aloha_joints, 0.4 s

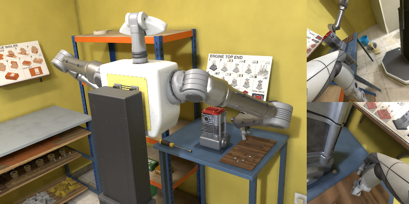R joints 47 48 -75 92 34 -36 48, 684 -183 44, 1 3 -100, 89 46 3, 7, tips 17 33 122, 19 66 124, 7 46 80, -11 44 72. L joints 15 101 -65 141 80 -16 -36, 311 359 117, 0 0 -100, -30 95 0, 74, tips 9 10 133, 16 -112 134, 6 -47 81, -11 -43 72. Torso joints 877. Base. Camera -827 -788 817, 73 61 -31, 62 -78 -8
[0.262, 1.770, -1.138, 2.454, 1.404, -0.280, -0.629, 0.71, 0.009, 0.010, 0.133, 0.016, -0.112, 0.134, 0.006, -0.047, 0.081, -0.011, -0.043, 0.072, 0.817, 0.833, -1.301, 1.601, 0.593, -0.636, 0.833, 0.07, 0.017, 0.033, 0.122, 0.019, 0.066, 0.124, 0.007, 0.046, 0.080, -0.011, 0.044, 0.072, 0.877, 0.000, 0.000, 0.000]

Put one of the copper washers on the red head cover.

[0.263, 1.769, -1.138, 2.454, 1.407, -0.280, -0.631, 0.71, 0.009, 0.010, 0.133, 0.017, -0.113, 0.134, 0.006, -0.047, 0.081, -0.011, -0.043, 0.072, 0.811, 0.827, -1.302, 1.584, 0.595, -0.618, 0.824, 0.03, 0.017, 0.036, 0.122, 0.018, 0.064, 0.123, 0.007, 0.048, 0.080, -0.011, 0.044, 0.071, 0.877, 0.000, 0.000, 0.000]
